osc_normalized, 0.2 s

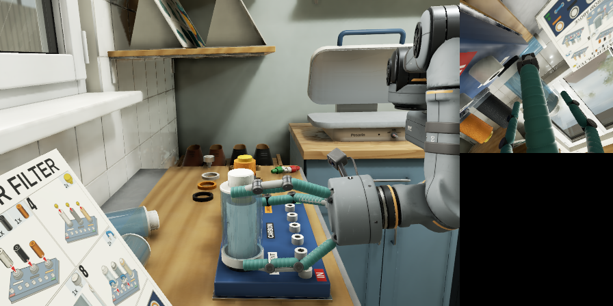R 571 401 963, 99 -8 -13, 8 100 -1, 119. Base. Camera 545 945 1207, 7 -97 -24, -100 -7 -3

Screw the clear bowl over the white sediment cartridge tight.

[-0.154, 0.009, 0.099, 0.000, 0.000, 0.000, -0.87, 0.000, 0.000, 0.000]
